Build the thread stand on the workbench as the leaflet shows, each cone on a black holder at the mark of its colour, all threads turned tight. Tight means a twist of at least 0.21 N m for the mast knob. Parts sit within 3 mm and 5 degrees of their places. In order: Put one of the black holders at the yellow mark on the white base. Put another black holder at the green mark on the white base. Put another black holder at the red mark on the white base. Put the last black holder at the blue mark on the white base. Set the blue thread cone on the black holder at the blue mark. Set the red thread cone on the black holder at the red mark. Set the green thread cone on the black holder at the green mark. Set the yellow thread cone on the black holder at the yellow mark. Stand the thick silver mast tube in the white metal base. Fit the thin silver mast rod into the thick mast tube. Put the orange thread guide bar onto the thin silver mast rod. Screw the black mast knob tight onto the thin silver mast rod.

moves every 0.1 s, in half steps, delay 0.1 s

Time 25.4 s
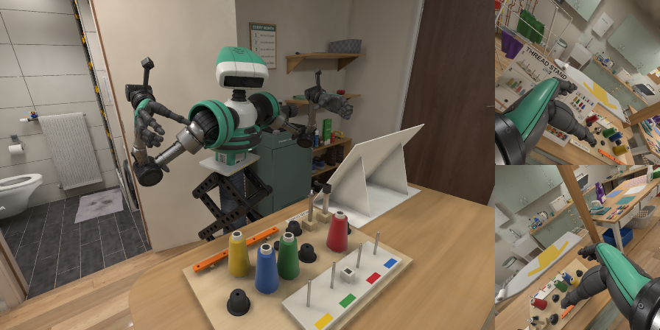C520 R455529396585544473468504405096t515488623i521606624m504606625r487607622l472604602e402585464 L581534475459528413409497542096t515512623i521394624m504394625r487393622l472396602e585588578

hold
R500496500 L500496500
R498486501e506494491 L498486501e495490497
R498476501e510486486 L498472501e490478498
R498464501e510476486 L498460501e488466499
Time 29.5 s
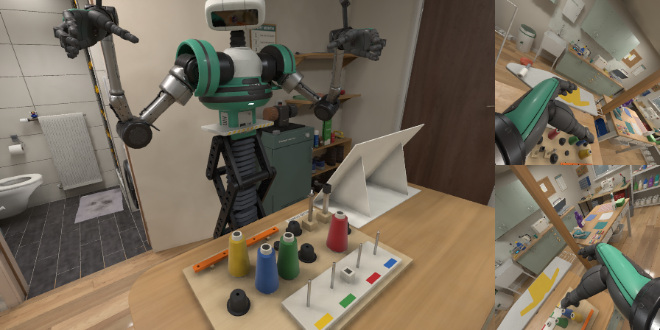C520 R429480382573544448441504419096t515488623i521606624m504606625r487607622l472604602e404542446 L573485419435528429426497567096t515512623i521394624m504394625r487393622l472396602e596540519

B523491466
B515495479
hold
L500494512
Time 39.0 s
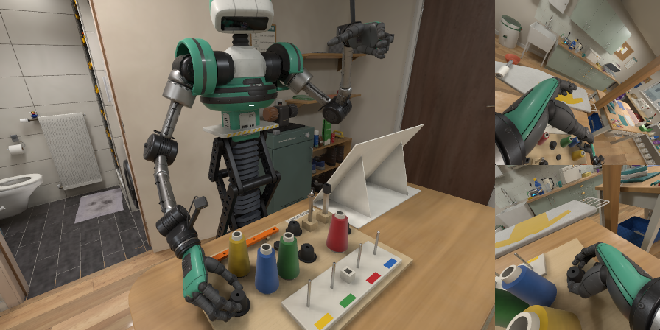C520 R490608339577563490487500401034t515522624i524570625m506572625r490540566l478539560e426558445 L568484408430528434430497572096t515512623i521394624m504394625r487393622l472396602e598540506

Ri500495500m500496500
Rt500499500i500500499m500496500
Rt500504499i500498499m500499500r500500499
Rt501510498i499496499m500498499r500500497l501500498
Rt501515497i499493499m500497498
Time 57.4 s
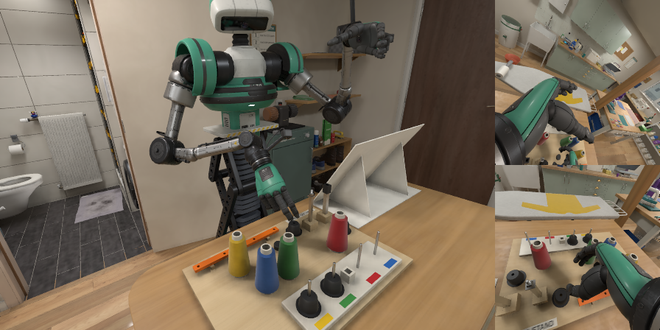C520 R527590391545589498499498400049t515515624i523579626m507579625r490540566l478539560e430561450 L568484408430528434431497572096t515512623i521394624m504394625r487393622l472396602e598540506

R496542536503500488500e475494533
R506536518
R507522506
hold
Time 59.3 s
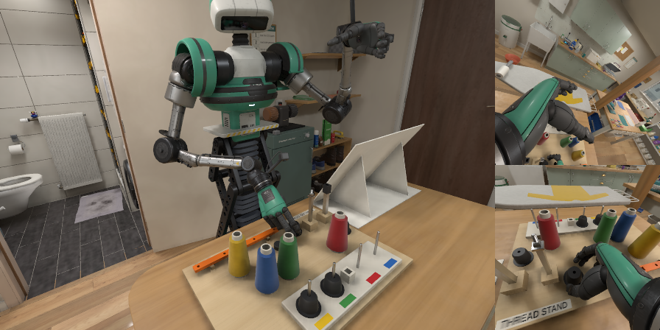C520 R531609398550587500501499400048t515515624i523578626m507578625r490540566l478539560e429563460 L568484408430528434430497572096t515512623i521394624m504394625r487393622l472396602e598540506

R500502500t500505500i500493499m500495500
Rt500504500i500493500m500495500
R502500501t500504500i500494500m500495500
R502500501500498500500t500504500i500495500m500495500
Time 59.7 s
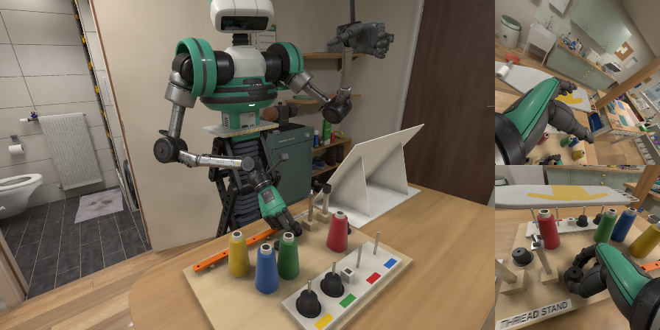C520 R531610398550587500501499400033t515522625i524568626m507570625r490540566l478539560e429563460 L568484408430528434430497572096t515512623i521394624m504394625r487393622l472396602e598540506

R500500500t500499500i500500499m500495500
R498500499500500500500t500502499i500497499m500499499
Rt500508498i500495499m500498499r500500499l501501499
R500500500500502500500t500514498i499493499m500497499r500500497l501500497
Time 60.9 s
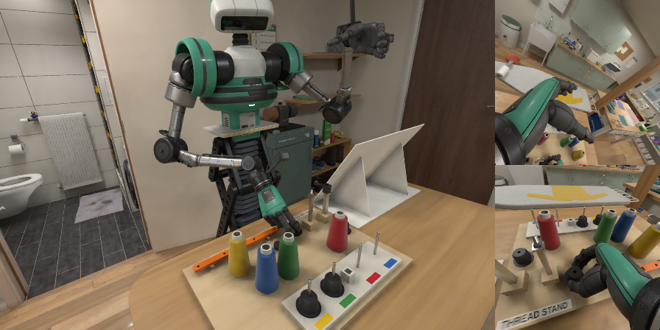C520 R531607397550587500501499400028t515523624i524566626m506568625r490540559l479539554e429563460 L568484408430528434430497572096t515512623i521394624m504394625r487393622l472396602e598540506

R514442485
R522430473500498500500r499501498l500501499
R529422462
R534414457500498500500
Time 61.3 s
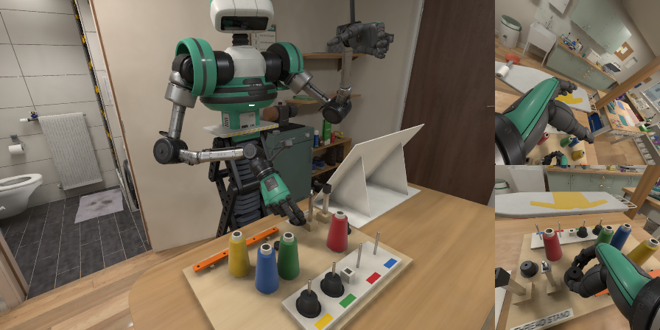C520 R535594393550587500501499400028t515523624i524566626m506568625r490541557l479541552e433563453 L568484408431528434430497572096t515512623i521394624m504394625r487393622l472396602e598540506

R537414454500498500500i499491498r500502499l500501499
R544426445500496500500e558492439
R550444437e565486437
R557472426500498500500
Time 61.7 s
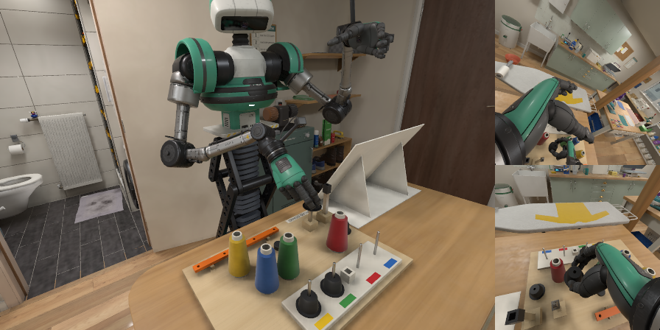C520 R543577382550587501503499400028t515523624i524565626m506568625r490543556l478542551e446562440 L568484408431528434430497572096t515512623i521394624m504394625r487393622l472396602e598540506

R562498421500498500500
R562522423
R557536428498498499500
R545540442
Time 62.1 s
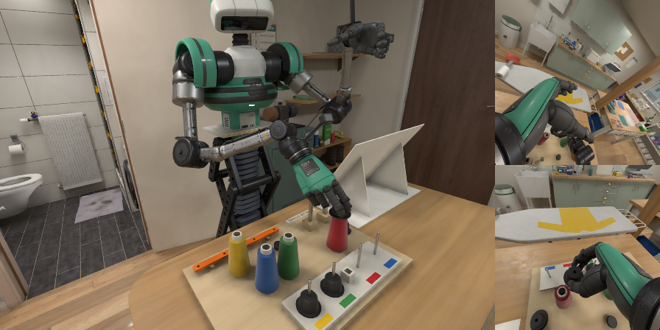C520 R554577368550587502504500400028t515523624i525565626m506567625r490543556l478542551e457559433 L568484408431528434430497572096t515512623i521394624m504394625r487393622l472396602e598540506

R532536457
R519534474
R509530488
R503520497
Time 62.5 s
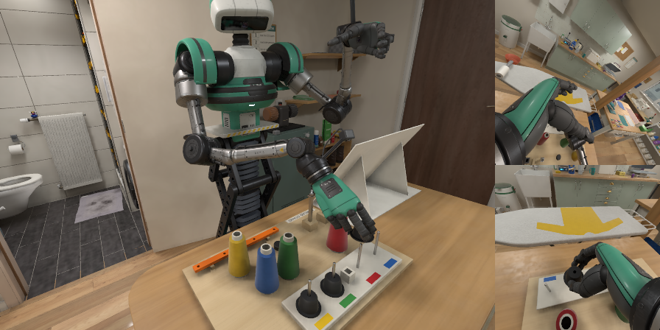C520 R561584358550587502505500400028t515523624i525565626m506567625r490543556l478542551e465556429 L568484408431528434430497572096t515512623i521394624m504394625r487393622l472396602e598540506

hold
hold
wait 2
R498500499
R496502499
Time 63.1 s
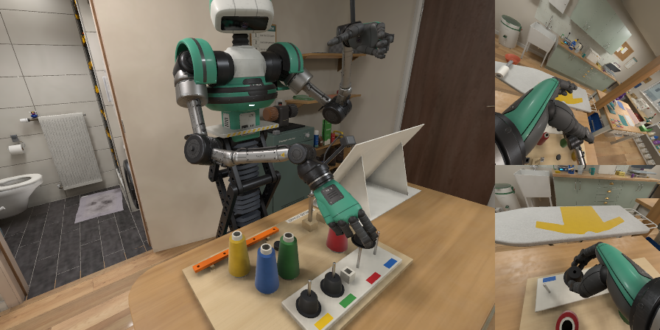C520 R562587357550587502505499400028t515523624i525565626m506567625r490543556l478542551e466556430 L568484408430528434430497572096t515512623i521394624m504394625r487393622l472396602e598540506

R492504498t503514497i498491497m501495499
R494506498
R498506499
R500508500
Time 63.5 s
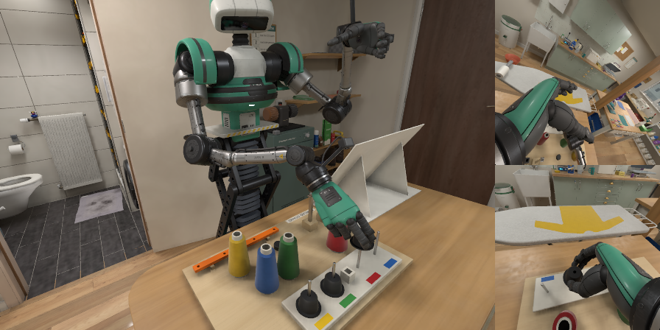C520 R561588357550587502505499400028t516523624i524565625m507567625r490543556l478542551e465556430 L568484408430528434430497572096t515512623i521394624m504394625r487393622l472396602e598540506

R499508502
R499506502
R500506500
R500506500
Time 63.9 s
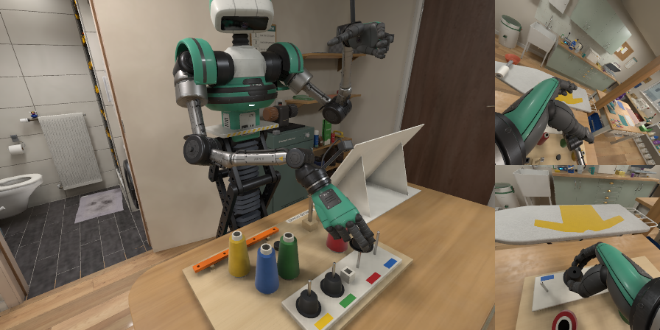C520 R561590357550587502505499400028t516523624i524565625m507567625r490543556l478542551e465556430 L568484408430528434430497572096t515512623i521394624m504394625r487393622l472396602e598540506

R500506500
hold
hold
hold
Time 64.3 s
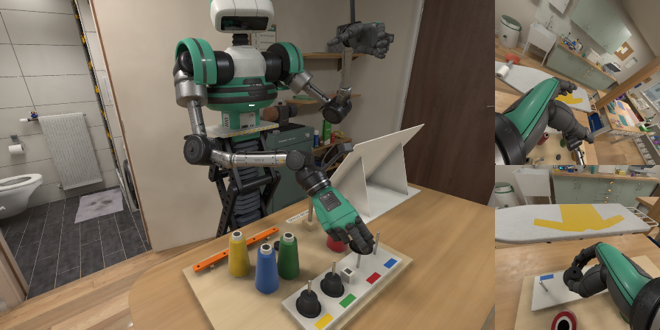C520 R561591357550587502505499400028t516523624i524565625m507567625r490543556l478542551e465556430 L568484408430528434430497572096t515512623i521394624m504394625r487393622l472396602e598540506

R500514500
R500530500
R499542502
R499544502e500500500
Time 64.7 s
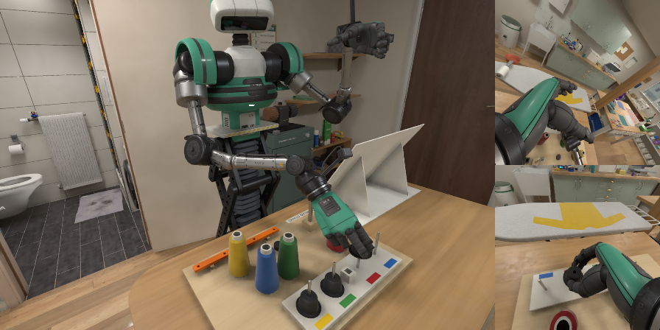C520 R561595357550587502505499400028t516523624i524565625m507567625r490543556l478542551e465557431 L568484408430528434430497572096t515512623i521394624m504394625r487393622l472396602e598540506

R501546502t501514497e496496491
R499542502e495494486
R499530502
R499518502
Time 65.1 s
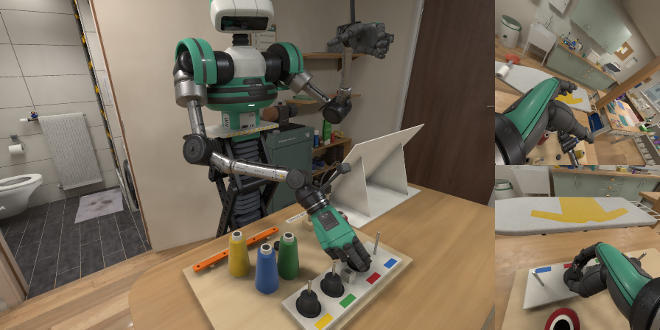C520 R561604357550587501504499400028t516523624i524566625m507567625r490543556l478542551e465556430 L568484408430528434430497572096t515512623i521394624m504394625r487393622l472396602e598540506

R499510502
hold
hold
R500500500t501510498i498493498m500497499
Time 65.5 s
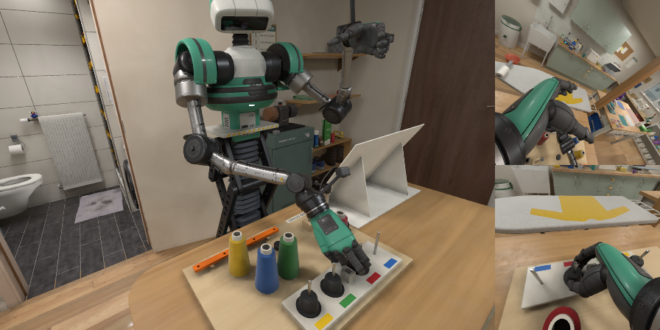C520 R561606357550587501504499400028t516523624i524566625m507567625r490543556l478542551e465556430 L568484408430528434430497572096t515512623i521394624m504394625r487393622l472396602e598540506

R500500500502500501500t500503500i499497500m500499500
Rt500499500i500501500m500501500
Rt500499500m500501500
Rt500498500i500502500m500502500
Rt500498500i500502500m500502500
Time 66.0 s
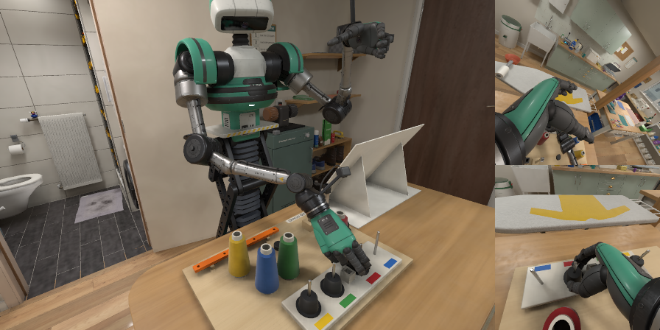C520 R561606357550587502504500400033t515521625i524568626m507570625r490543556l478542551e465556430 L568484408430528434430497572096t515512623i521394624m504394625r487393622l472396602e598540506

Rt500495500i500507500m500507500r500499501l500499501
R500498500t500496500i500507500r500499502
Rt500499500r500498506l500499504
R500494500m499501500r500499504l501499503
R492480500t500500499i500502500m499501500r500499507l501499506
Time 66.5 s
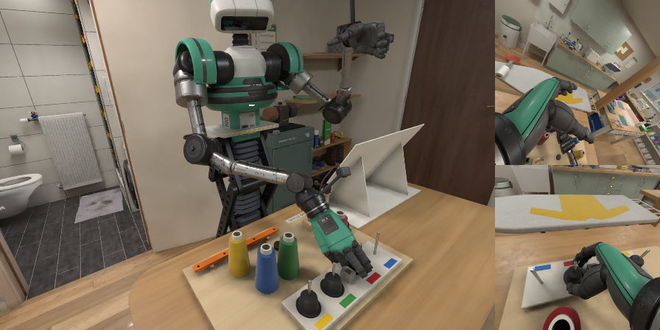C520 R561606357550587502504500400043t515517625i524575626m507576625r490542558l478541552e465556430 L568484408430528434430497572096t515512623i521394624m504394625r487393622l472396602e598540506

R484462500t500499500r500499505
R481446501500498500500r500499503l500499504
R482438504498494501500r500500502l500500502
R490436506494482507500r500500501l500500501
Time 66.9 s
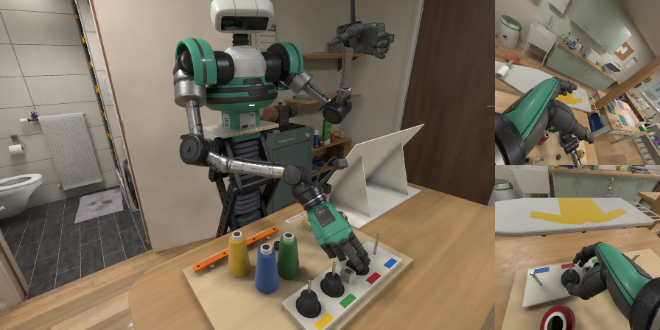C520 R558597357550587502505500400045t515517624i524577626m506577626r490540565l478539559e460556429 L568484408430528434430497572096t515512623i521394624m504394625r487393622l472396602e598540506

R499438510493470511500
R507438514493464512500
R509442519491462512500
R511450528491462510500
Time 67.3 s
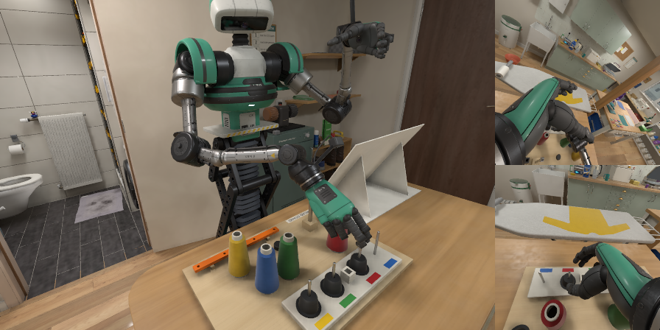C520 R557586359543590507523496403045t515517625i524577626m506577626r490540566l478539559e457553424 L568484408430528434430497572096t515512623i521394624m504394625r487393622l472396602e598540506

R512462539493464511500
R514476547493464512500e495482480
R518486555491464512500e498486483
R519494559491464510500
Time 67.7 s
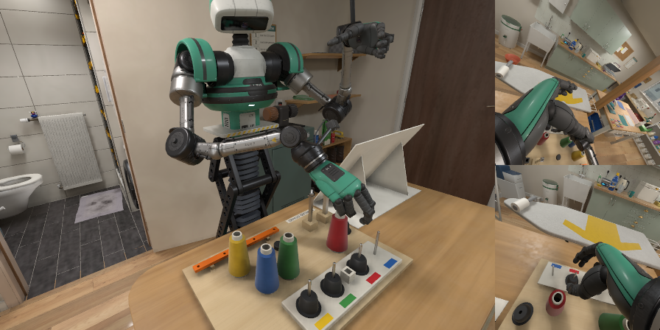C520 R560578368531594512551494414045t515517625i524577626m506577626r490540566l478539559e455548418 L568484408430528434430497572096t515512623i521394624m504394625r487393622l472396602e598540506

R521500561493464511500
R519506559493464512500
R518514557491464512500
R518526555491464510500
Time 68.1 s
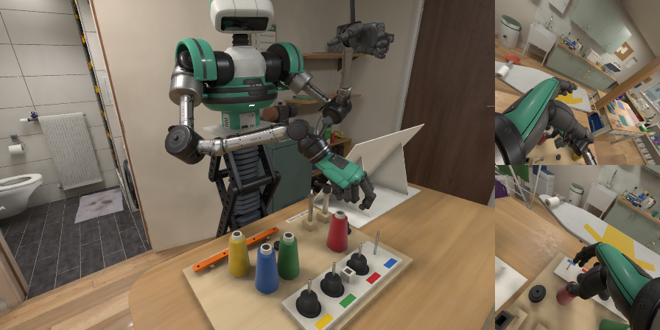C520 R564578379521597513570494429045t515517625i524577626m506577626r490540566l478539559e456547417 L568484408430528434430497572096t515512623i521394624m504394625r487393622l472396602e598540505

R517536552491464510500
R514544547493464511500
R513548543493466511500
R512548534491470510500
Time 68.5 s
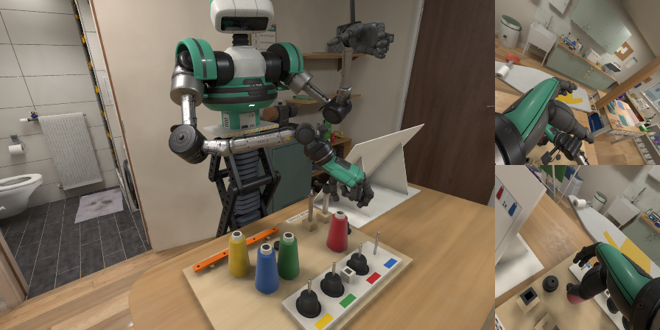C520 R567587391508599510588498453045t515517625i524577626m506577626r490540566l478539559e460547418 L568484408430528434430497572096t515512623i521394624m504394625r487393622l472396602e598540505

R510544525494476509500
R504544518497486503500
R503540511
R499526504
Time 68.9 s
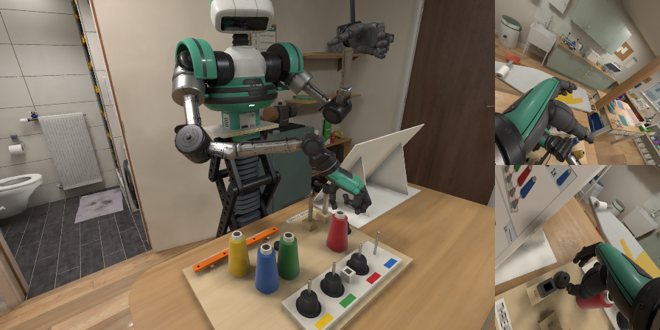C520 R569595395502600508594501466045t515517625i524577626m506577626r490540566l478539559e463548419 L568484408430528434430497572096t515512623i521394624m504394625r487393622l472396602e598540505

R499506502500500500500
hold
hold
R501512498
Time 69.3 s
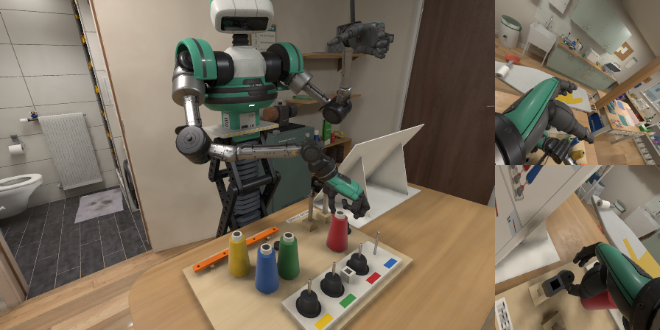C520 R569598396502600508594501467045t515517625i524577626m506577626r490540566l478539559e463549419 L568484408430528434430497572096t515512623i521394624m504394625r487393622l472396602e598540505

R501526498
R501536498500502500500
R500536500
R499534502
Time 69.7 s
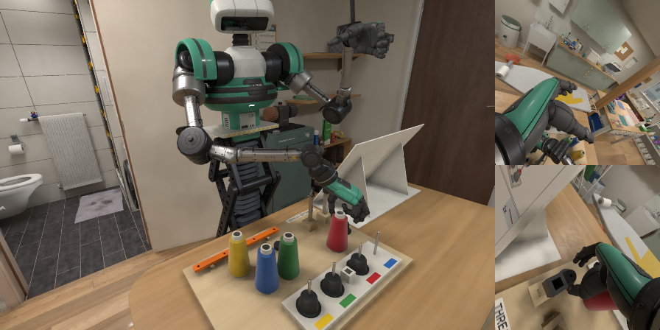C520 R569604396502600508594501466045t515517625i524577626m506577626r490540566l478539559e464550421 L568484408430528434430497572096t515512623i521394624m504394625r487393622l472396602e598540505

R499528502
R500516500
R500504500
hold
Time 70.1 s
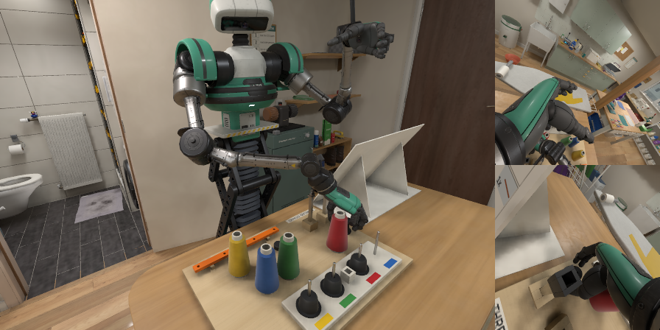C520 R569609396502600508594501466045t515517625i524577626m506577626r490540566l478539559e464551422 L568484408430528434430497572096t515512623i521394624m504394625r487393622l472396602e598540505

hold
R500500500t500503500i500496500m500497500
Rt500505500i500493500m500495500
Rt500505500i500493500m500495500
R499500502t500505500i500493500m500495500
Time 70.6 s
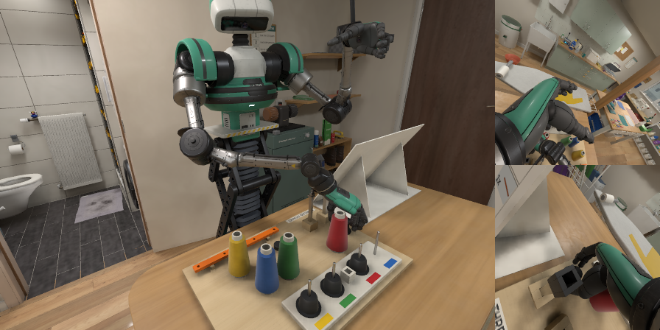C520 R569609396502600507594501466040t515519625i524573626m506574626r490540566l478539559e464551422 L568484408430528434430497572096t515512623i521394624m504394625r487393622l472396602e598540505

Rt500505500i500493500m500495500
Rt500505500i500493500m500495500
Rt500500499i499498499m500495500
Rm500497500
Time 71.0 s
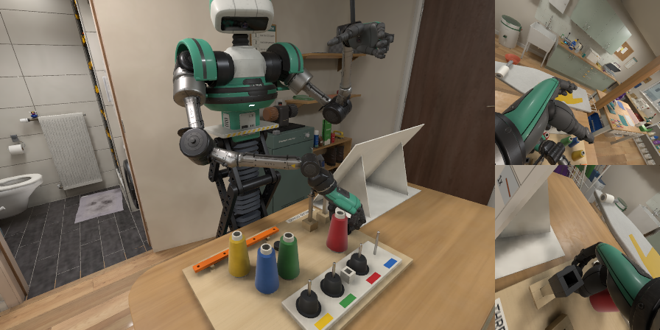C520 R569609396502600507594501466030t515522625i525567627m506568626r490540566l478539559e464551422 L568484408430528434430497572096t515512623i521394624m504394625r487393622l472396602e598540505

Rt500508499i499494499m500498499
Rt501515498i499491499m500498499r500500497l501500498
Rt501514498
Ri499492498m500497499r500500497l501500497
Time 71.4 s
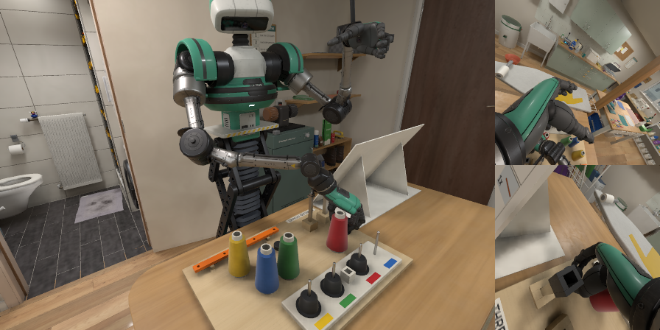C520 R569609396502600507594501466029t515523625i524566627m506567626r490540564l479539558e464551422 L568484408430528434430497572096t515512623i521394624m504394625r487393622l472396602e598540505

Rm500496498r500500497
Rr500500497l501500498
R500498500r500500497l500500498
R501482498t501513497r500500497l500500498
R502464494500502500500l500500498
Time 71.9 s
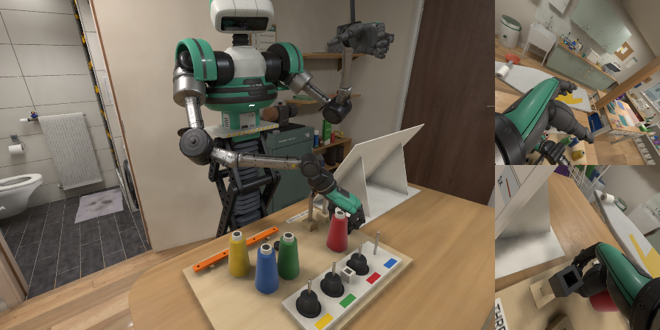C520 R569608396502600508594501466028t515523625i525566626m506566625r490540560l479539554e464550422 L568484408430528434430497572096t515512623i521394624m504394625r487393622l472396602e598540505

R503454490500510500500t502514497r500501497l500501498
R504450485500516500500i498491497m500495498l500501498
R506446477500526500500
R510442472499534502500r499501499l500501499
